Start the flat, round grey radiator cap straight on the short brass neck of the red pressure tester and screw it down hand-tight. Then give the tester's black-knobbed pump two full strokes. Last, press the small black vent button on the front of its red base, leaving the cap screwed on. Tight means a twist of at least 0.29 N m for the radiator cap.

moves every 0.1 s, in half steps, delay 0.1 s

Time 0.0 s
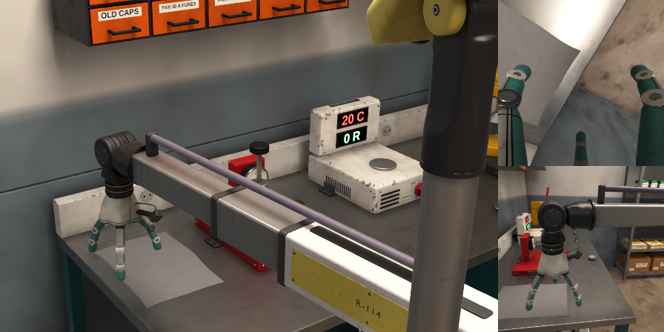C523 R434712624500600501418500443142t500418647i571541647m429541647e449650604

hold
R504500500504500502500t500504500i497498500m503498500
R513500500506498505500t500507500i494497500m506497500
R530498502514496512500t500510500i492495500m508495500
R545494505520492517500t500510500i491495500m509495500
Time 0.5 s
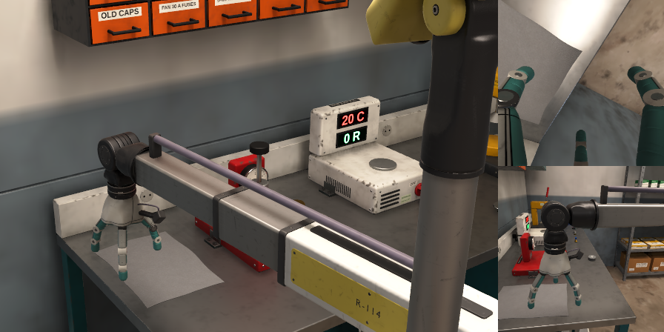C523 R435712624498600504418500442137t500424647i566538647m434538647e451650603

R560490506527490518500t500509500i491495500m509495500
R571486507530488520500t500506500i491495500m509495500
R583482509531488518500t500505500i491495500m509495500
R597478511533486515500t500505500i491495500m509495500
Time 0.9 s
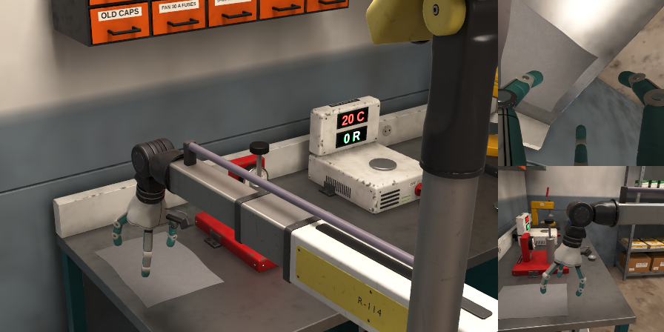C523 R447710626484596522423501436112t500435647i555532647m445532647e468650594

R605480515530484506500t500506500i491495500m509495500
R609484515522484500500t500507500i492495500m509495500
R610492518514484494500t500508500i497498500m503498500
R612498519510486489500t500508500i497498500m503498500
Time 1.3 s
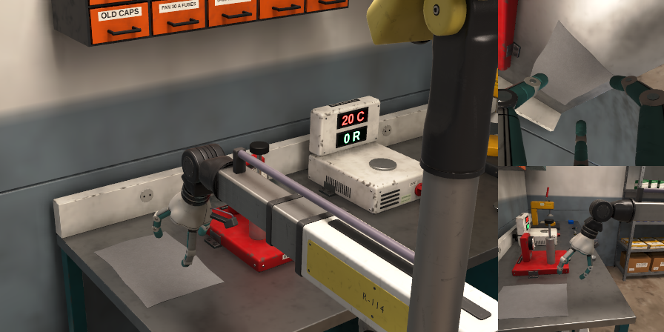C523 R468706629477590536430511429091t500442647i545526647m455526647e492650585

R612500519507486486500t500497500
R613500517507486486500t500504499i488493498m512493498
R613500517505484485500t500499500i499500500m501499500
R611502516505484485500t500504500i501501500
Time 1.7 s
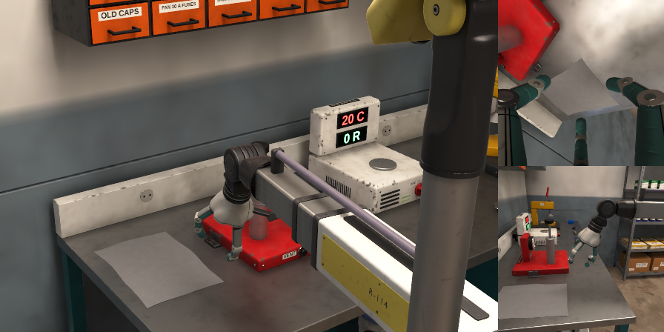C523 R491706632481590539439520423079t500446647i539522646m462522646e510650586

R611502516505484485500t500502500i502501500m498501500
R611502516505486485500t500504500i502501500m498501500
R613500517504486484500
R612500519504484484500m498501500
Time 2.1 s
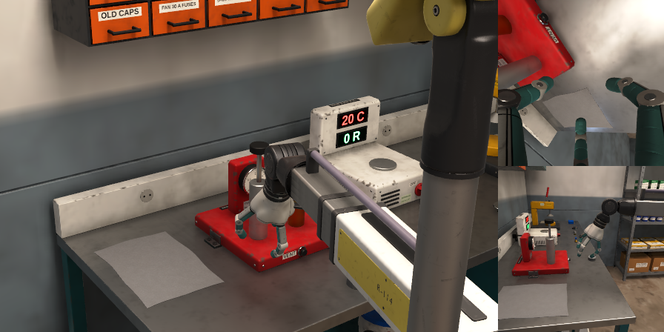C523 R513706635486590540450529418081t500450647i541524647m459523647e527650587

R610502518502484483500
R610504518497484483500
R609510520488486483500
R607516519480484483500
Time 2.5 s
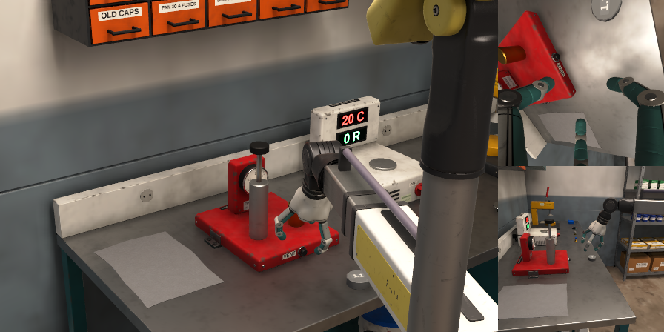C523 R536707639492592539464533413082t500451647i542524647m458524647e543650590

R600518520472484484500
R589518519469486486500
R575516516467488490500
R565512513465490493500
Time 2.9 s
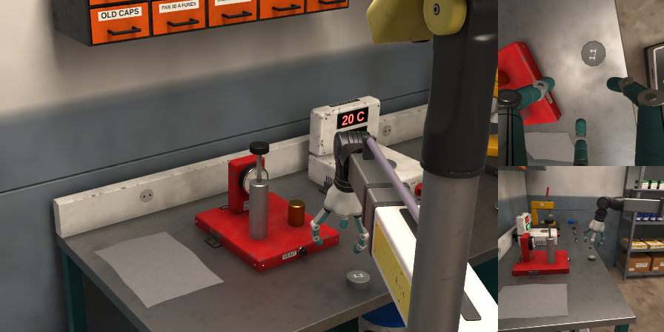C523 R556711642498598520476519405082t500451647i542524647m458524647e557650603

R549506509471492496500
R534502508479494498500
R519500503487496498500
hold
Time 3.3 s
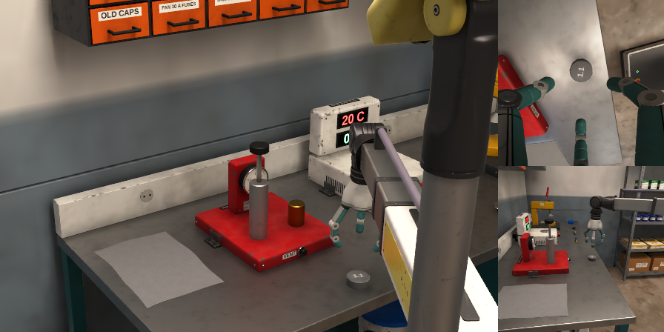C523 R565712643500600502481502402082t500451647i542524647m458524647e565650616

hold
hold
hold
R499508502e501508503
R499524502e501524503
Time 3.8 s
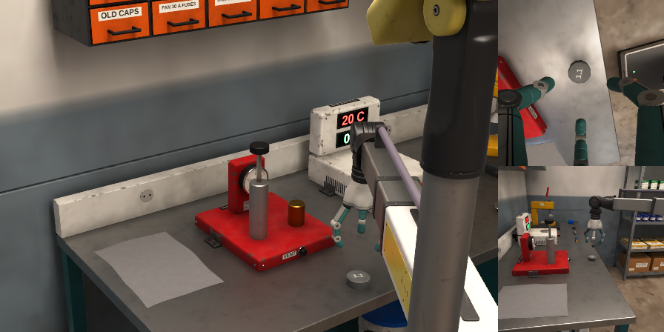C523 R566712643500600500482500402082t500451647i542524647m458524647e566650618

R500542500e501540503
R500554500e502548501
R500562500e502550501
R500562500e501548503
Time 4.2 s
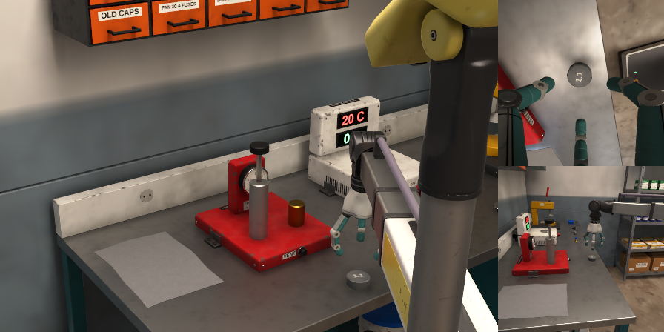C523 R566719643500600500482500402082t500451647i542524647m458524647e566657618

R500560500e499548502
R500560500e499548502
R500562500e501548503
R500560500e501548503
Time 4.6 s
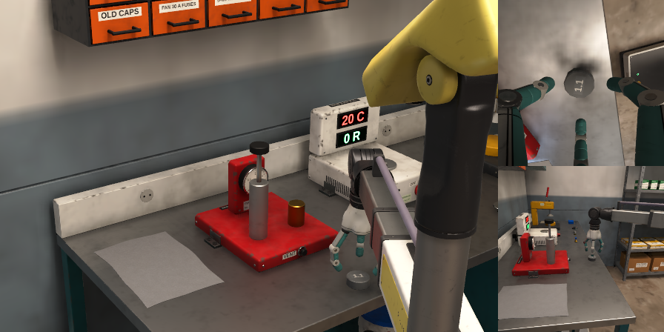C523 R566729643500600500482500402082t500451647i542524647m458524647e566667618

R500550500e501548503
R500536500e501536503
hold
hold
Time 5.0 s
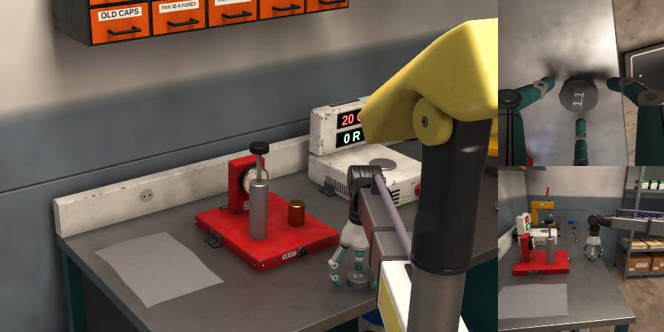C523 R566738643500600500482500402082t500451647i542524647m458524647e566677618

hold
hold
hold
R506500505t500503500i497498500m503499500
R512500513t500505500i496497500m504498500
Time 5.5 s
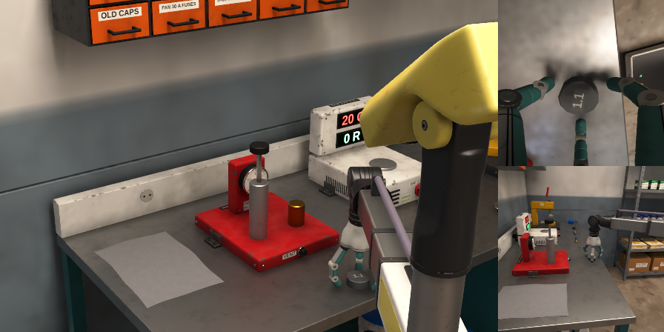C523 R566738643500600500482500402082t500451647i542524647m458524647e566677618

Rt500505500i496497500m504498500
R504500505t500505500i496498500m504497500
Rt500505500i495498500m504497500
Rt500505500i495498500m504497500
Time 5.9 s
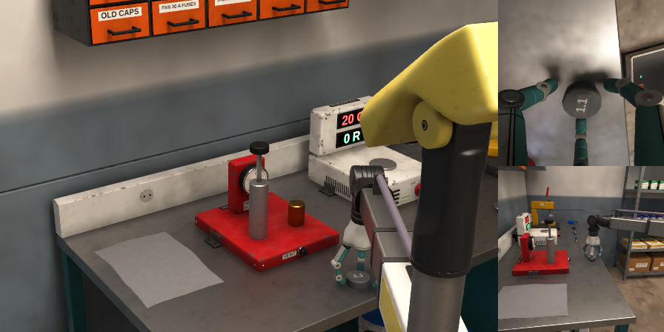C523 R567738645500600500482500402072t500456647i538522647m462522647e567677620

Rt500506500i496497500m505498500
Rt500506500i496497500m505498500
Rt500506500i495497500m505498500
Rt500506500i495497500m505497500
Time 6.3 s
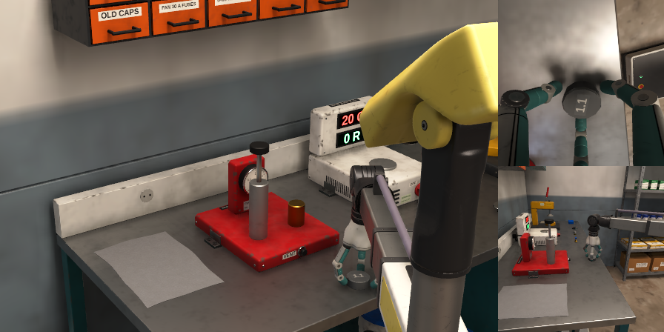C523 R567738645500600500482500402060t500463647i533519647m467519647e567677620

Rt500506500i495497500m504497500
Rt500501500i499500500m501499500
Rt500510496i487493495m513492495
Rt500520492i475486489m525485489
Rt500527488i467481482m533481482
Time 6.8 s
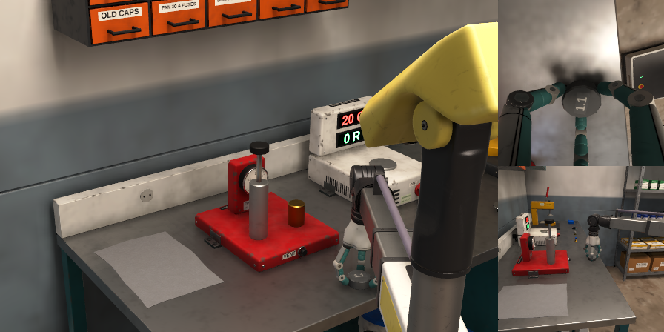C523 R567738645500600500482500402052t500468647i530517647m469518647e567677620

hold
hold
R500496500
R500486500t500525489e502486501
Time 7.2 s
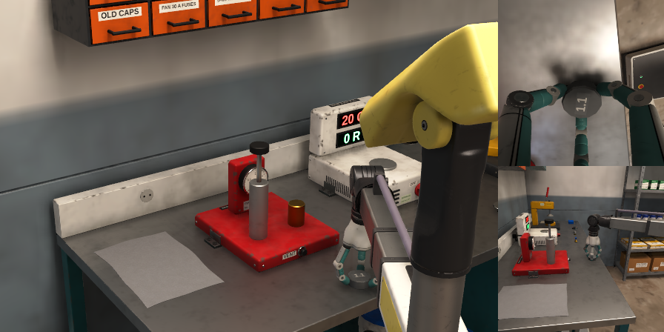C523 R567738645500600500482500402049t500469646i529516646m471517646e567677620

R500470500e502470501
R500454500e502458501
R500442500e502452501
R500436500e502452501
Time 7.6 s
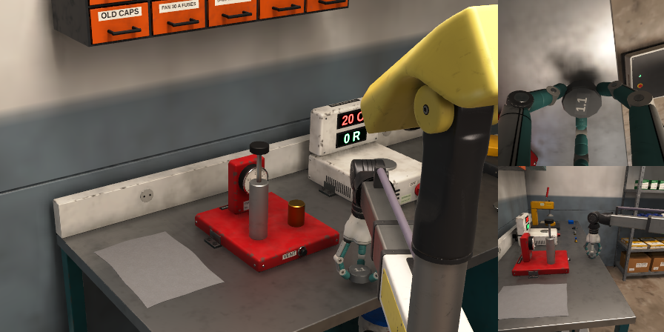C523 R567733645500600500482500402049t500469646i529516646m471517646e567672620

R500436500e502452501
R500438500e500452500
R500438500e500452500
R500438500e500452500
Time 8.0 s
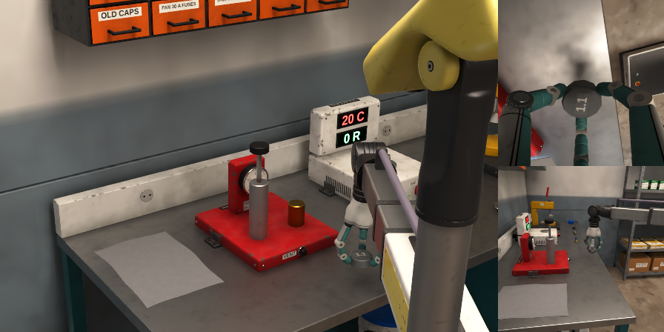C523 R567723645500600500482500402049t500469646i529516646m471517646e567662620

R500438500e500452500
R500442500e500452500
R500452500e500452500
R500468500e500468500
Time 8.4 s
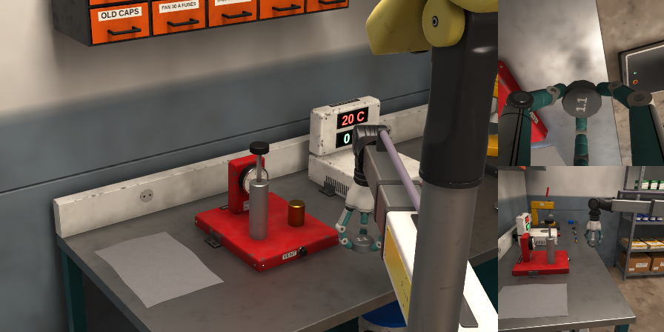C523 R567713645500600500482500402049t500469646i529516646m471517646e567652620

hold
hold
hold
hold
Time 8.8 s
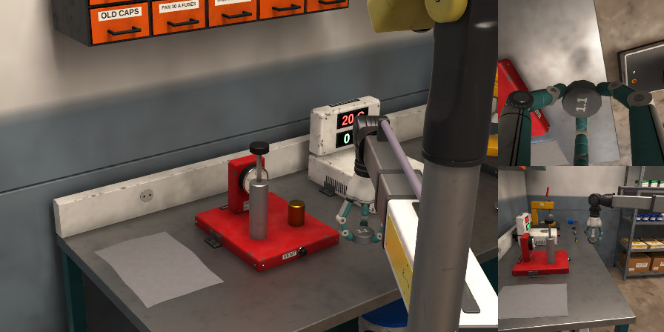C523 R567709645500600500482500402049t500469646i529516646m471517646e567648620

hold
R485500508i467483482
R469500520500498500500
R445500537500496500500
R431500552500494500500
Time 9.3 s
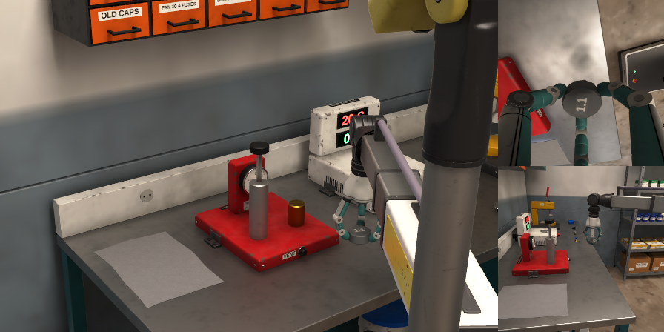C523 R565709646500600500482500402049t500470646i529517646m471517646e565648621

R420500565499494502500
R417500575499494502500
R421500581500492500500
R427500586500490500500
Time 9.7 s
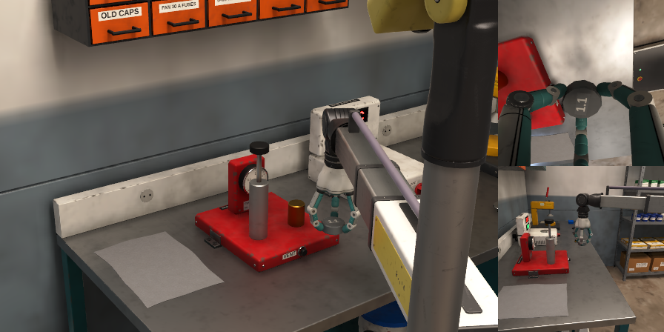C523 R550709659500600500486500401049t500470646i528517646m471517646e552648634

R441500589500490500500
R456500587500492500500
R471500570500494500500
R484500550
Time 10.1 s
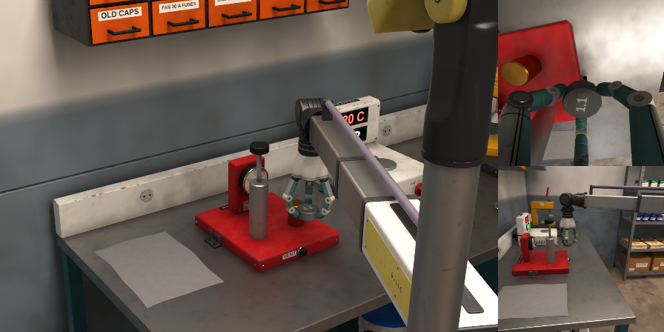C523 R537709676500600500492500400049t500470646i528517646m471517646e540648652

R494500526
R500500509502498501500
R500500500
hold
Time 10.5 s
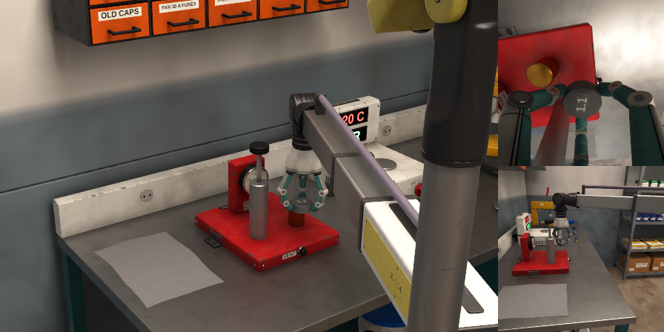C523 R535709683500600500494500400049t500470646i528517646m471517646e538648659

hold
hold
R499500515
R496500529
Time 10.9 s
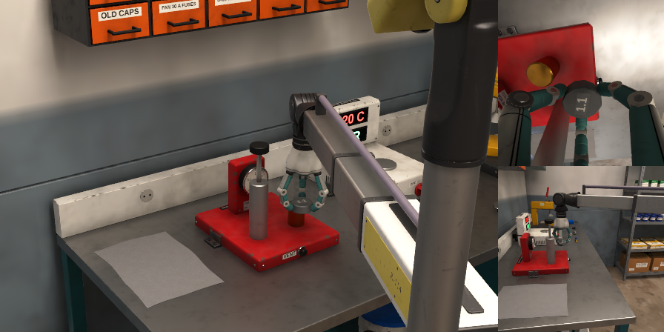C523 R535709683500600500495500400049t500470646i528517646m471517646e538648659

R495500549
R492500563
R492500568
R492500559
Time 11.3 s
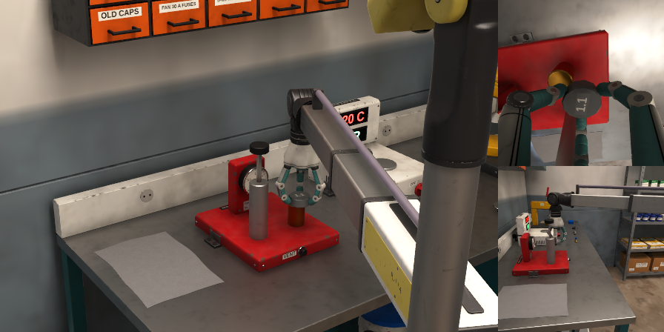C523 R534709694500600500495500400049t500470646i528517646m471517646e537648667

R496500538
R497500523
R499500511
hold
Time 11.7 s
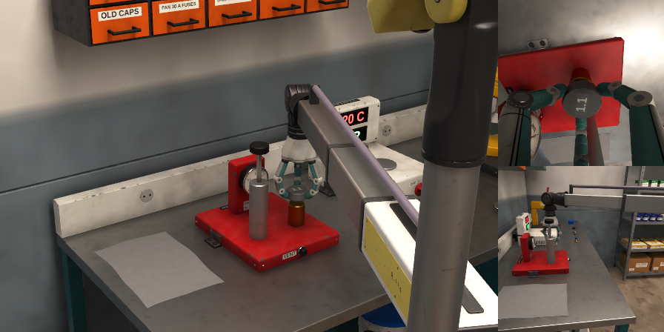C523 R533709701500600500495500400049t500470646i528517646m471517646e536648677

hold
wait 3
R500510500498500499500e498510504
R500522500e498522504
R499528502e499528502
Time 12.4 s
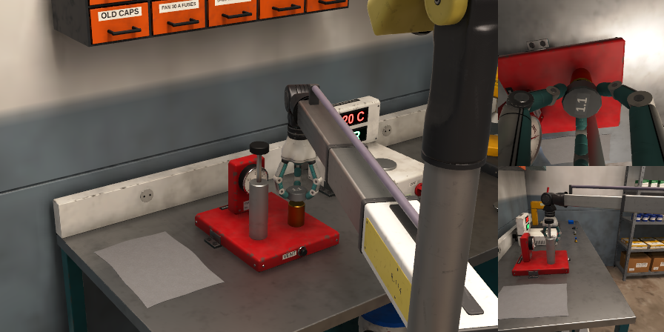C523 R533710701500600500495500400049t500470646i528517646m471517646e536648677

R498518499e500518500
R498506499
hold
hold
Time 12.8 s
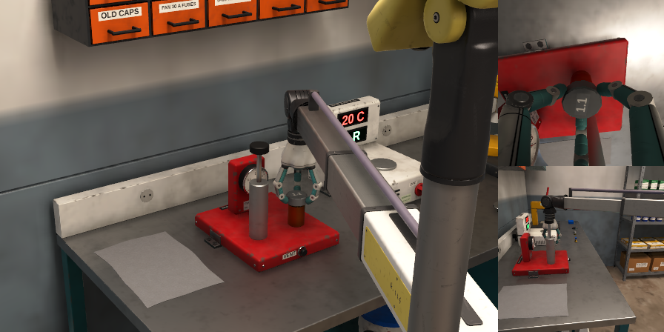C523 R533713702500600500494500400049t500470646i528517646m471517646e536652678

R500502500500546500500
R501502498500592500500
R501502498500618500500
R499502497498620499500
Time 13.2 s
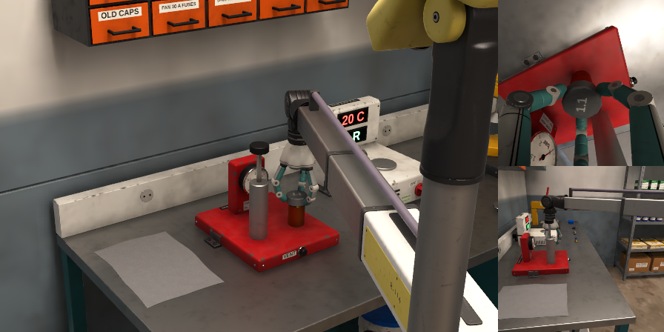C523 R533713701500600500457500410049t500470646i528516646m471517646e536652677

R499502497498620499500
R499502497498620499500
R497500496498620499500
R497500496498622499500
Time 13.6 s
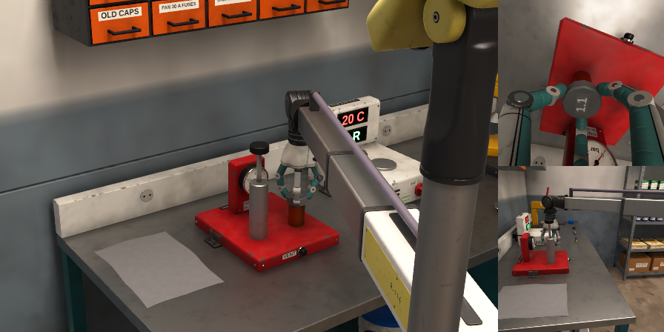C523 R534713701500600500405500470049t500470646i528516646m471517646e537652677

R497500496498622499500
R496500495499620497500
R495500497499620497500t500524490m532482484
R495500497498620499500
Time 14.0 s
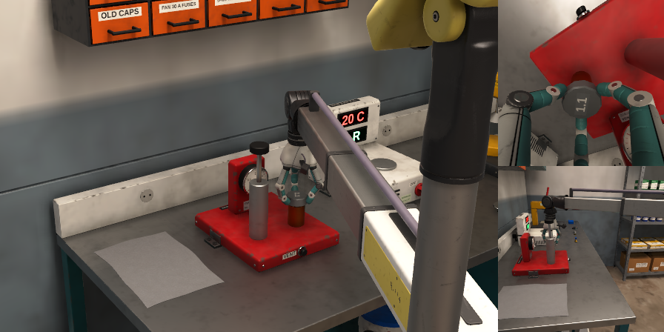C523 R533713701500600500413500550049t500470646i528516646m471517646e536652676

R495500497500620500500
R495500497500620500500
R494500499498620499500
R494500499498614499500
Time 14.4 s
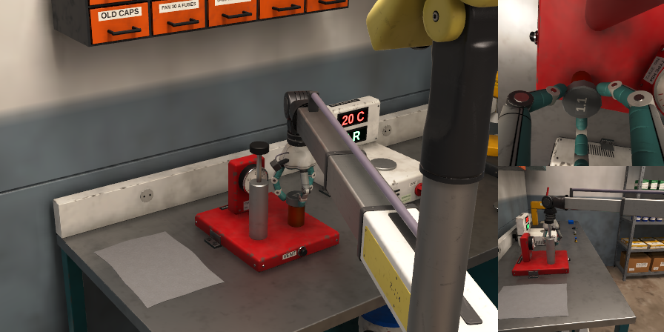C523 R533713701500600500478500598049t500470646i529516646m472518646e536652676

R494500499498588499500i466486483
R496500500500558500500i464489482m528476484
R496500500499528502500i462492482m525473484
hold
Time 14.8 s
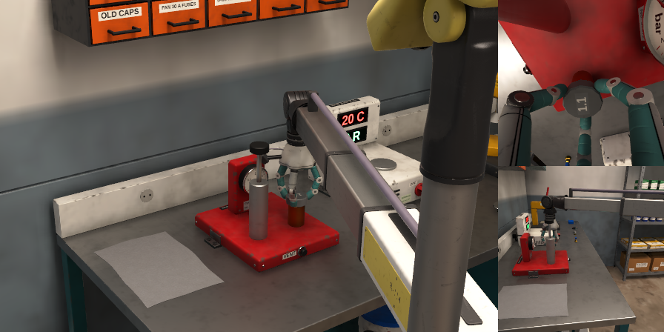C523 R533713700500600500530500595049t500470646i531511646m475523646e536652676

R496500500500504500500i461494482m524470484
hold
Ri460495482m523469483
R496500500499508502500t500512496i478495493m515484494
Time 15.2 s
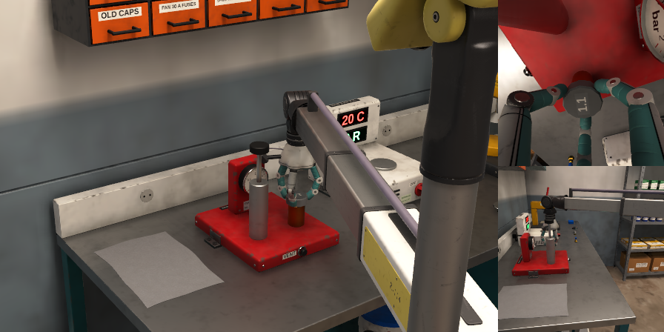C523 R533713700501600499531500595049t500470646i531511646m475523646e535652676

R496500500500516500500t500499500i500499500m501500500
R495500502500538500500i501500500m499500500
R495500502500570500500i500501500
R497500501500572500500t500500499i501502500m500497500
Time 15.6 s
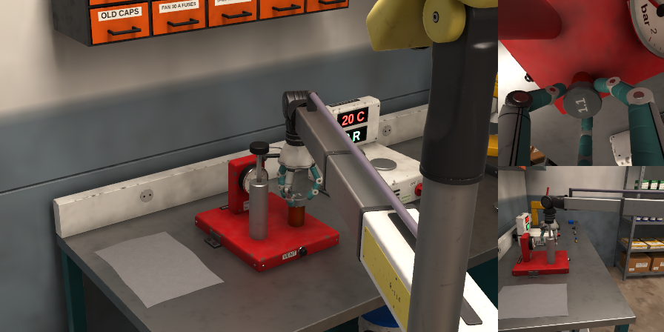C523 R532713701500600499546500589053t500468646i532510646m474527646e535652676

R498500499500544500500t500499500m500497500
Rt500495500i504503500m496498500
Rt500492501i504507501m494498500
R500500500i502507501m492496500
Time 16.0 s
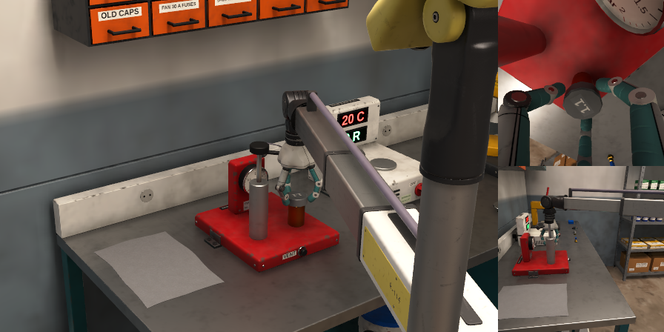C523 R532713701500600499568500573058t500465646i534513646m470527646e535652677

Rm493495500
Rt500498500i500503500m497496500
Rm500498500
hold
R500498500
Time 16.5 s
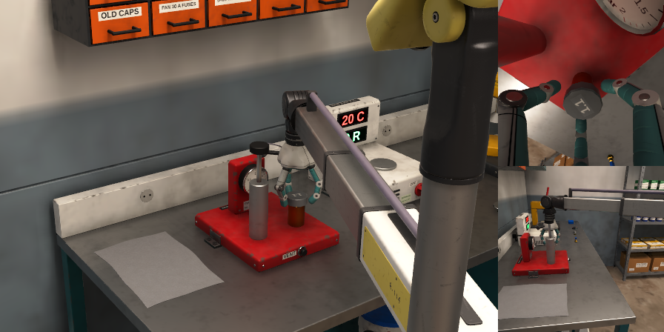C523 R532713701500600499568500573066t500459646i536520647m464521646e535652677

R500490500e500490500
R500476500e500476500
R500462500e500462500
R500450500e500456500
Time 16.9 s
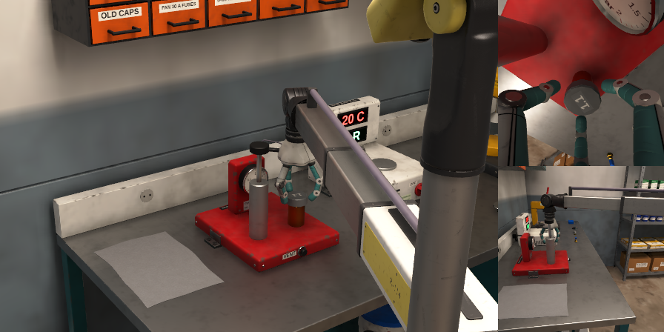C523 R532711701500600499568500573066t500459646i536520647m464521647e535650677

R500442500e500452500
R500440500e500452500
R500438500e500452500
R500438500e501452498
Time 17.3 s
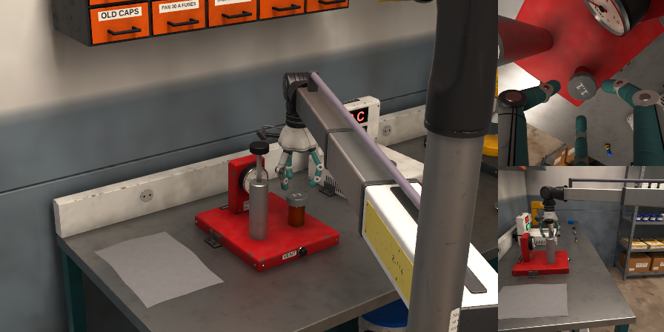C523 R532701701500600499568500573066t500459646i536520647m464521647e535640677

R500438500e501452498
R500440500e501452498
R500438500e501452498
R500440500e501452498
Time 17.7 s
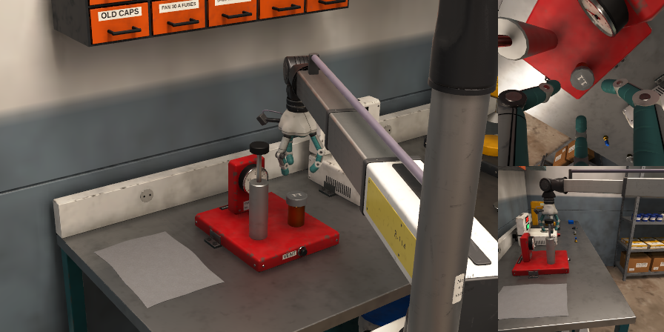C523 R532691701500600499568501573066t500459646i536520647m464521647e535630677

R501440498e501452498
R501438498e501452498
R500440500e500452500
R500440500e500452500
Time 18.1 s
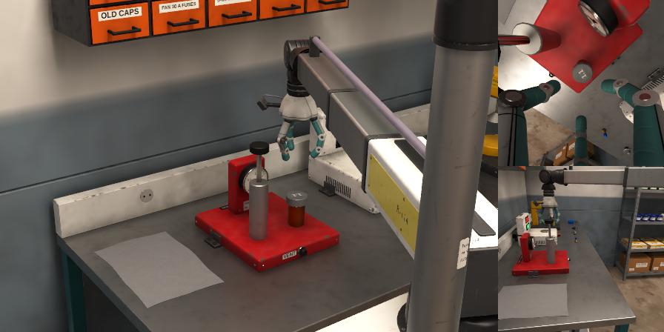C523 R532681701500600499568500573066t500459646i536520647m464521647e535620677

R500442500e500452500
R500448500e500452500
R500458500e500458500
R500476500e500476500
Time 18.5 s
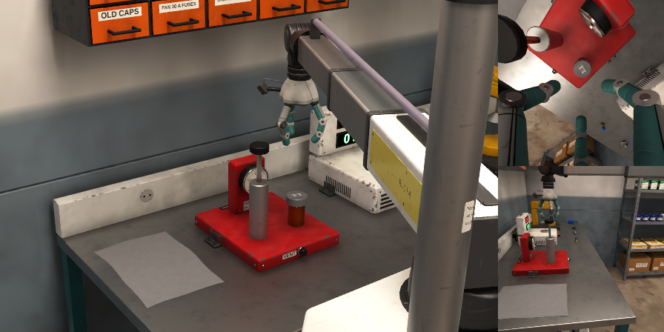C523 R532671701500600499568500573066t500459646i536520647m464521647e535610677

hold
hold
R496500498504504502500t500501500i498500500m501499500
R496500495508510502500t500505500i495498500m504497500
